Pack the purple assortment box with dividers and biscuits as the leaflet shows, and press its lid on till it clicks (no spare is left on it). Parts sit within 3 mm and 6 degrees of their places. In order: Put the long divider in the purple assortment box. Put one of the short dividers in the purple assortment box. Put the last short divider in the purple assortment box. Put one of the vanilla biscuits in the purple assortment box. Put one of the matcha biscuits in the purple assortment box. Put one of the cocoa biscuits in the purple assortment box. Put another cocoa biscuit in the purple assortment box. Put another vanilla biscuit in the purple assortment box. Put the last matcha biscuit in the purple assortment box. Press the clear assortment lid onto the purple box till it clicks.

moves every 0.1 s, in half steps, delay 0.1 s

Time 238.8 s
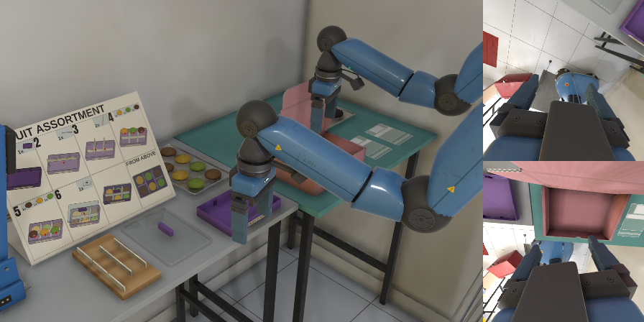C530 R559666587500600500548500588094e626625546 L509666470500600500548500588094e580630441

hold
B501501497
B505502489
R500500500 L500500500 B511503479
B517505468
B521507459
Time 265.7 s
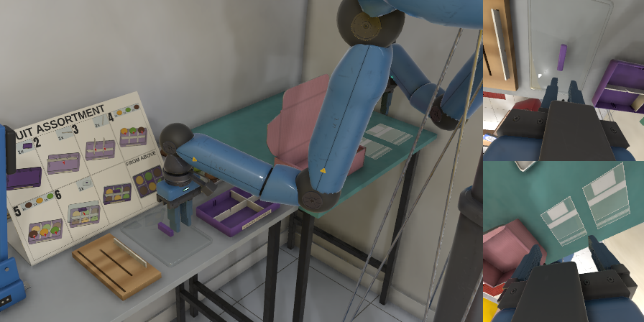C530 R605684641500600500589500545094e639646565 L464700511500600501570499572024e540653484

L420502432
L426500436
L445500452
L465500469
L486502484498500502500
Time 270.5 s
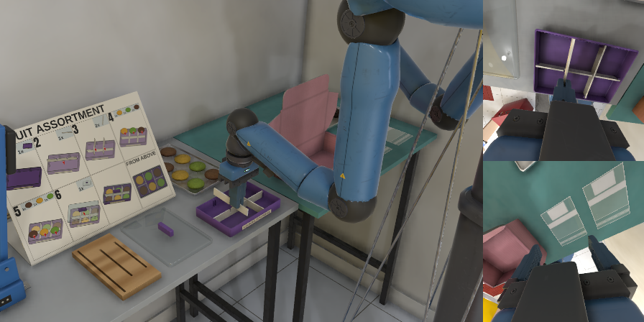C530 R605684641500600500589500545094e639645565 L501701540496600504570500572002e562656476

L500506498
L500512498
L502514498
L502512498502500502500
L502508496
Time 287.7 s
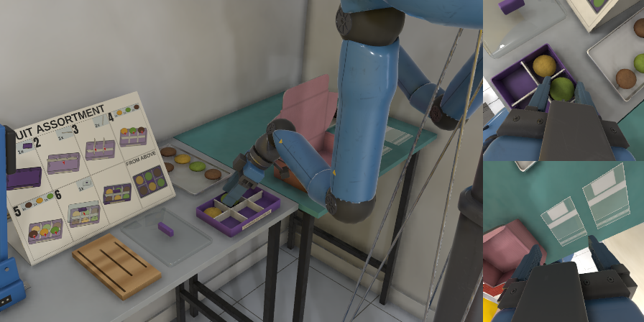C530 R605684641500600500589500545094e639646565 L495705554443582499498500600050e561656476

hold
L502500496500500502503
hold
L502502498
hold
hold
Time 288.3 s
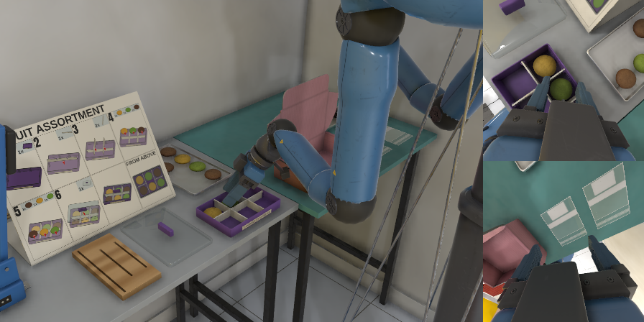C530 R605684641500600500589500545094e639646565 L495705554442582499498500600053e561656476

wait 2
L500486498
L500472498
L498468504500506500500
L496474514500514500505
L493484526500524500500
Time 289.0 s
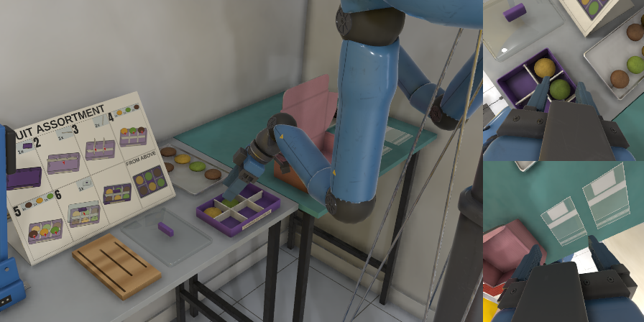C530 R605684641500600500589500545094e639646565 L494699555442582501502500600053e561656476

L489494534500532500500
L487502538500536500500
L487504538500538500500
L489504538500538500500
L489504540500536500500
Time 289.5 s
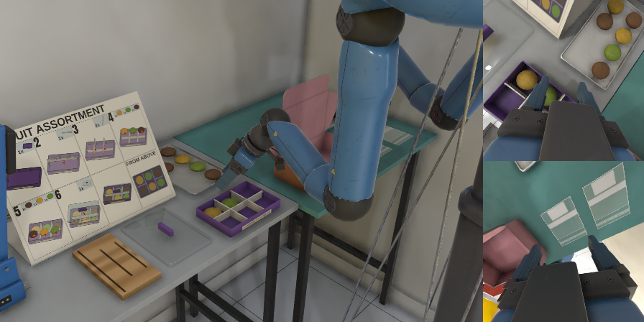C530 R605684641500600500589500545094e639646565 L491698566446582519533500594058e560656479

L489504540500536500500
L489506538502538500500
L489504538502538500500
L489504538500536500500
L491504538500536500500
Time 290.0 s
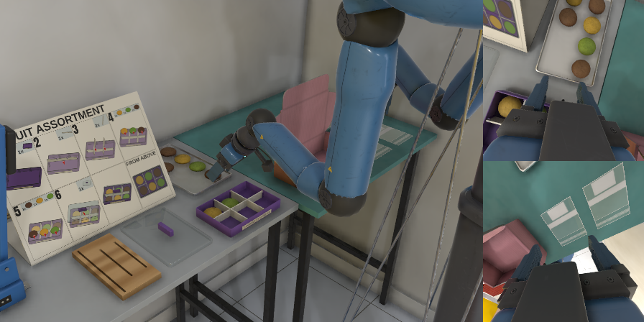C530 R605684641500600500589500545094e639646565 L488699578456582536563500577058e557655484

L491504538500538500500
L491504538500538500500
L491504536500536500500
L491504536502536500500
L491502532502534500500
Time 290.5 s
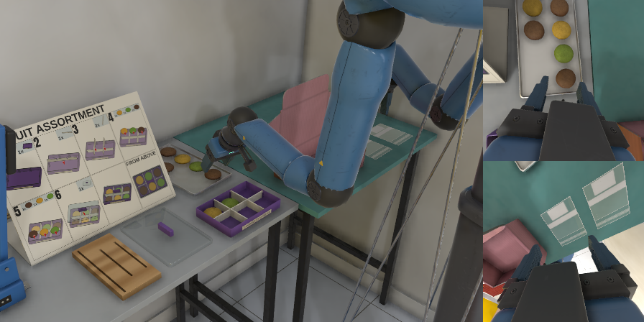C530 R605684641500600500589500545094e639646565 L485700589471582549586500551058e551654491

L495502524500526502500
L498502514500516502500
L500502504500508500500
hold
hold
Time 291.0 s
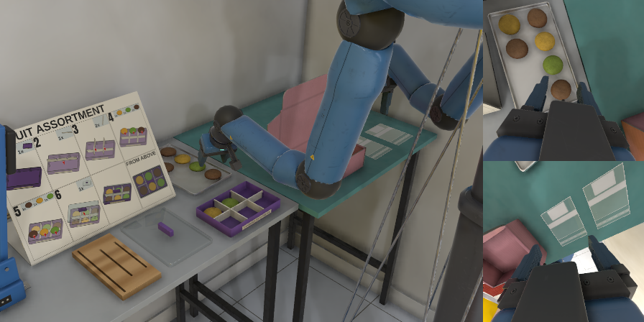C530 R605684641500600500589500545094e639646565 L483700594480582554594500535058e547653495

hold
hold
L504522498
L504540496500498500500
L504544496
L502536496
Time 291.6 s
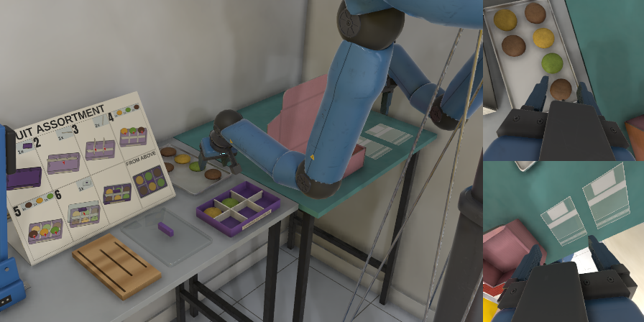C530 R605684641500600500589500545094e639646565 L484706594479582553593500536058e547653495

L502520496
hold
hold
L500500498500500500497
hold
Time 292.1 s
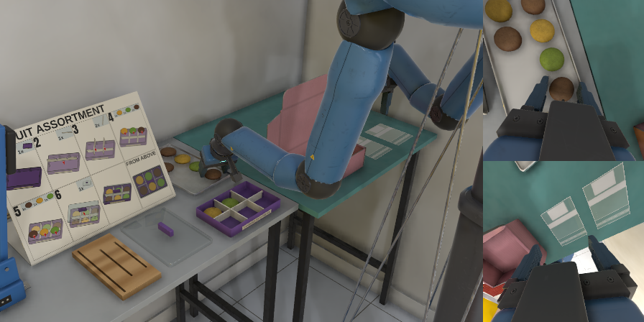C530 R605684641500600500589500545094e639646565 L484709594479582553593500536058e547653495

hold
L502500496
L502500496500500500497
hold
L502500496500500500497
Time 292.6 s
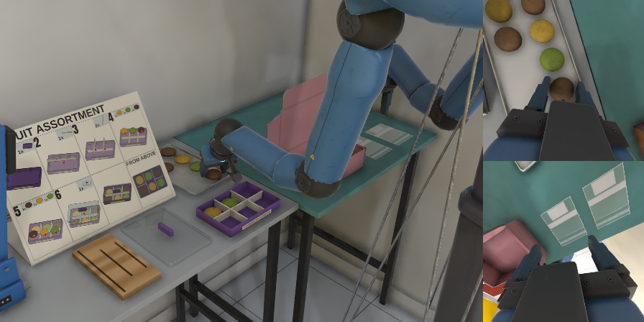C530 R605684641500600500589500545094e639646565 L484709594479582553593500536050e547653495

hold
hold
L500502498
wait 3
L502484496
L506466494500502500500
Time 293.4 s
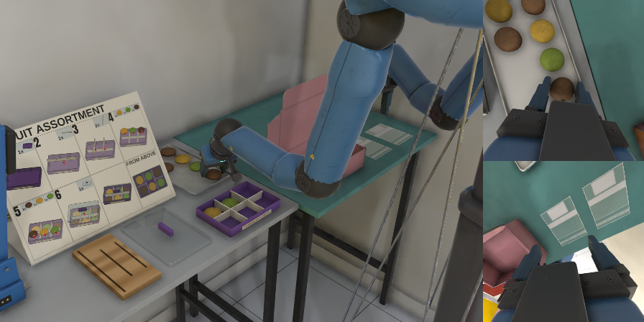C530 R605684641500600500589500545094e639646565 L484709594479582553593500536050e547653495

L519458479500508500500
L537458459502514500500
L556472436502522500500
L572490422500528500500
L578502416500532500500
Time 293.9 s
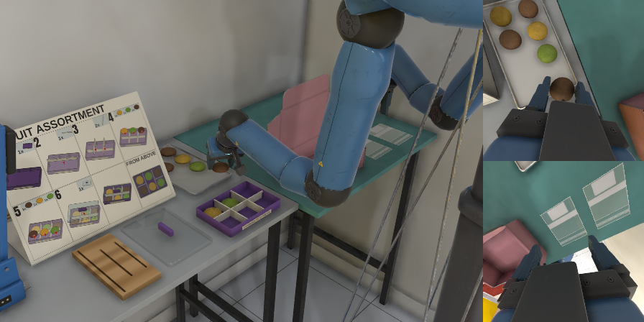C530 R605684641500600500589500545094e639646565 L493699584487582556597500523050e556655483

L576506418500530500500
L558508436500524500500
L537508459500516500500
L517506480
L506504492
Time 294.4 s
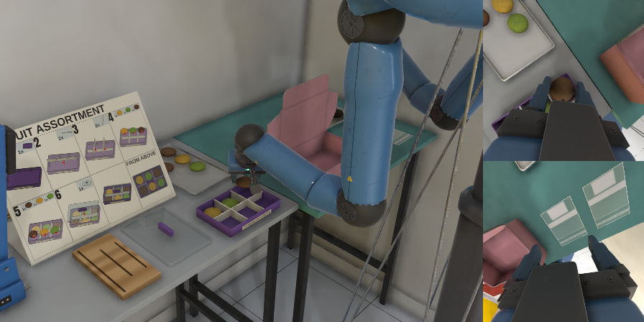C530 R606684641500600500589500545094e639645565 L508700568498582557600501502050e567655471

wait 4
L502502496
hold
hold
L500502496
hold
hold
